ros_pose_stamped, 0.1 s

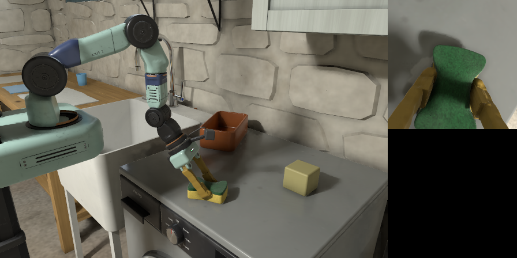R 342 -203 26, 28 -50 -82, -88 -48 -1, 41. Camera -143 -687 447, 63 69 -36, 74 -67 -1
pose: {position: {x: 0.3416, y: -0.2028, z: 0.0256}, orientation: {x: 0.820, y: -0.486, z: 0.263, w: 0.151}}
gripper: {position: 0.0412}

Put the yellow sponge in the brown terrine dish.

pose: {position: {x: 0.3787, y: -0.1798, z: 0.0237}, orientation: {x: 0.821, y: -0.485, z: 0.259, w: 0.152}}
gripper: {position: 0.0397}
